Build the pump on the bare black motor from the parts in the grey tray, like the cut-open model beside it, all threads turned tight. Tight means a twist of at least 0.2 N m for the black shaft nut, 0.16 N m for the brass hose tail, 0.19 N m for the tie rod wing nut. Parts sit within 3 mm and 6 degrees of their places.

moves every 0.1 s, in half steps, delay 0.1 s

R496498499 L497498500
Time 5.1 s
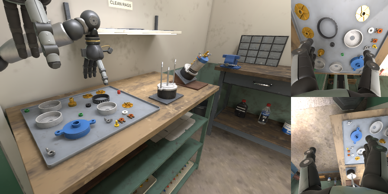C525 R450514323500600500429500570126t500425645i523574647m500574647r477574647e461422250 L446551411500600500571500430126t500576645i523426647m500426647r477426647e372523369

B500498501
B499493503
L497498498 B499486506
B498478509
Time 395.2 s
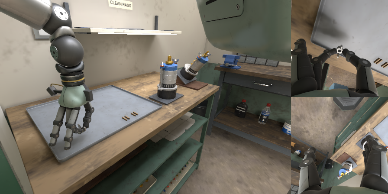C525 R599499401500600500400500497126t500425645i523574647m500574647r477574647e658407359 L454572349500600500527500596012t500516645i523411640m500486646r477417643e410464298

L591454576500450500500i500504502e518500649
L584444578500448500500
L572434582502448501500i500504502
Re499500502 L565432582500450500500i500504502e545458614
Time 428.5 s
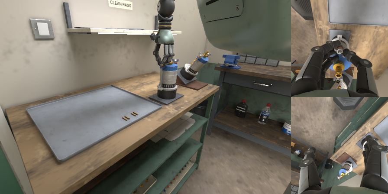C525 R599499401500600500400500497126t500425645i523574647m500574647r477574647e659407358 L523535432500600500429500571016t500518645i523494646m500485647r477494646e471437384

Lt500485494i500505498m500509497
Lm500510496r500504498
hold
Lm500511496
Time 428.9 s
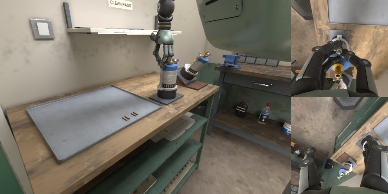C525 R599499401500600500400500497126t500425645i523574647m500574647r477574647e659407358 L522535432500600500429500571013t500515644i523498644m500485647r477499644e471437384

Li500501500m500512496r500501500
hold
L500498497500508500500
L497498500500516500500
L497496500500524500500
L498498499500528500500
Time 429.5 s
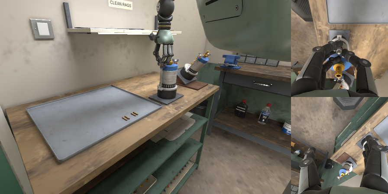C525 R599499401500600500400500497126t500425645i523574647m500574647r477574647e659407358 L522535432500600500434500575013t500514644i523499644m500484647r477499644e471437384

L498498499500532500500t500490496i500501500m500515495r500501500
L498498499500534500500m500513496
L500498497500534500500
L500498497500500500500t500488495
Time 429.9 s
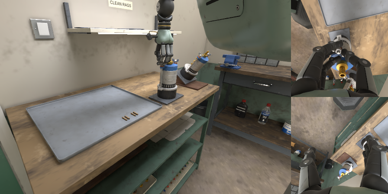C525 R599499401500600500400500497126t500425645i523574647m500574647r477574647e659407358 L522535432500600499451501587013t500513644i523500644m500483648r477500644e472436384

hold
hold
hold
hold
L500498497500504500500
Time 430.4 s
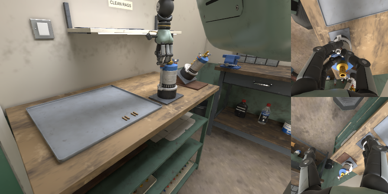C525 R599499401500600500400500497126t500425645i523574647m500574647r477574647e659407358 L522535433500600499451501587013t500513644i523500644m500483648r477500644e472436384

L500498497502514501500
L501498496502524501500
L501498496503520500500
hold
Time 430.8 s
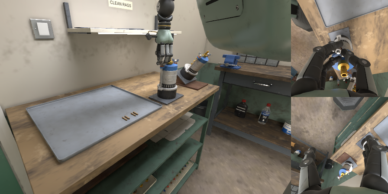C525 R599499401500600500400500497126t500425645i523574647m500574647r477574647e659407358 L522535433500600500459500591013t500513644i523500644m500482648r477500644e472436384

hold
hold
hold
L500500497499508502500
L500500497499512502500
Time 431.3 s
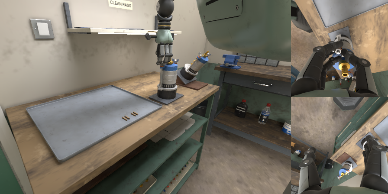C525 R599499401500600500400500497126t500425645i523574647m500574647r477574647e659407358 L522535433501600500461500592013t500513644i523500644m500482648r477500644e472435384

hold
hold
L500498497502508501500
L500498497502512501500
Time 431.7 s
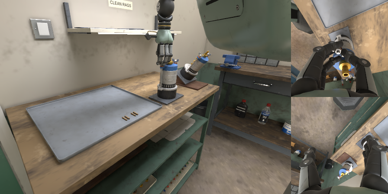C525 R599499401500600500400500497126t500425645i523574647m500574647r477574647e659407358 L522535433500600500464500593013t500513644i523500644m500482648r477500644e472435384

hold
hold
L501498496500508500500
L501498496500510500500
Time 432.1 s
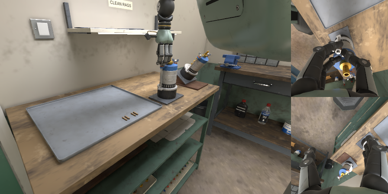C525 R599499401500600500400500497126t500425645i523574647m500574647r477574647e659407358 L522535433500600500467500594013t500513644i523500644m500482648r477500644e473435384

L500500497500510500500
hold
hold
hold
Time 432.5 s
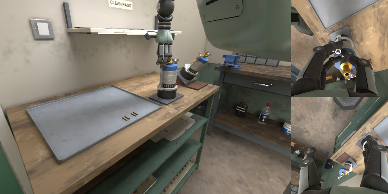C525 R599499401500600500400500497126t500425645i523574647m500574647r477574647e659407358 L522535433500600500470500595013t500513644i523500644m500482648r477500644e473435384

L501498496502508501500
L501498496502510501500
L500500497500510500500
hold
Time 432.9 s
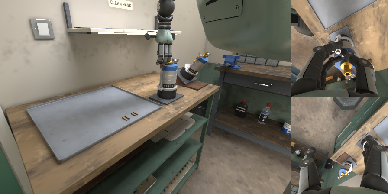C525 R599499401500600500400500497126t500425645i523574647m500574647r477574647e659407358 L522535433500600500472500596013t500513644i523500644m500482648r477500644e473435384

hold
hold
L501498496502508501500
L501498496502510501500
hold
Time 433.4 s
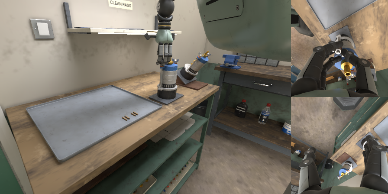C525 R599499401500600500400500497126t500425645i523574647m500574647r477574647e659407358 L522535433500600500474500596013t500513644i523500644m500482648r477500644e473435384

L500498497500506500500
hold
hold
L501500496500508500500
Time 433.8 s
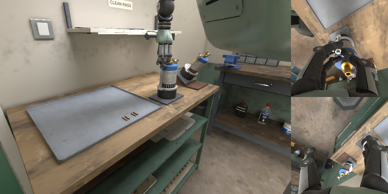C525 R599499401500600500400500497126t500425645i523574647m500574647r477574647e659407358 L522535433500600500475500597014t500513644i523500644m500482648r477500644e473435384

L501500496500510500500
L501498496502510501500
hold
hold
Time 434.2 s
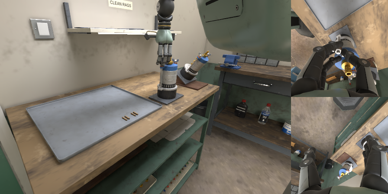C525 R599499401500600500400500497126t500425645i523574647m500574647r477574647e659407358 L522535433500600500478500598014t500513644i523500644m500482648r477500644e473434384

hold
L500500497500508500500
L498500499500510500500
hold
hold
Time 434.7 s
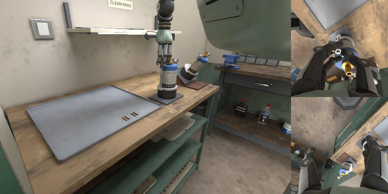C525 R599499401500600500400500497126t500425645i523574647m500574647r477574647e659407358 L522535433500600500480500598014t500513644i523500644m500482648r477500644e473434384

hold
hold
L500498497500508500500
L500498497500512500500
hold
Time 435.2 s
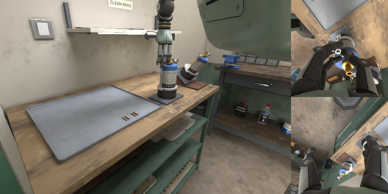C525 R599499401500600500400500497126t500425645i523574647m500574647r477574647e659407358 L522535433501600500482500598014t500513644i523500644m500482648r477500644e473434384

hold
L500500497502508501500
L500500497502510501500
hold
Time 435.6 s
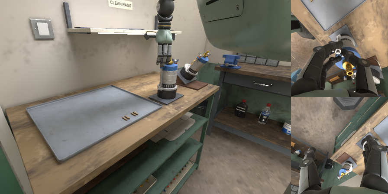C525 R599499401500600500400500497126t500425645i523574647m500574647r477574647e659407358 L522535433500600500485500599014t500513644i523500644m500481648r477500644e473434384

hold
L500498497500510500500
L500498497500512500500
hold
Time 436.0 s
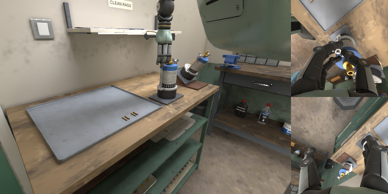C525 R599499401500600500400500497126t500425645i523574647m500574647r477574647e659407358 L522535433501600500487500599014t500513644i523500644m500481648r477500644e473434384

hold
L500500497502508501500
L500500497502512501500
hold
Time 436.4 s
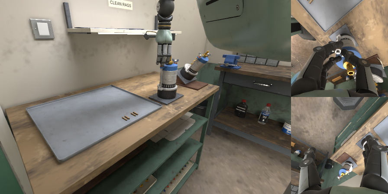C525 R599499401500600500400500497126t500425645i523574647m500574647r477574647e659407358 L522535433500600500490500599014t500513644i523500644m500481648r477500644e473434384

hold
L500498497500514500500
L500498497500522500500
L500500497502528501500
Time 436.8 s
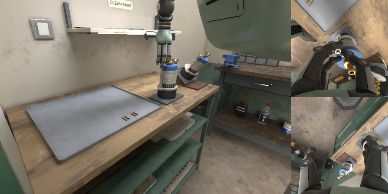C525 R599499401500600500400500497126t500425645i523574647m500574647r477574647e659407358 L522535433501600500495500600014t500513644i523500644m500481648r477500644e473434384

L500498497502534501500e513488499
L500498497500538500500
L500500497500538500500
L500500497502538501500
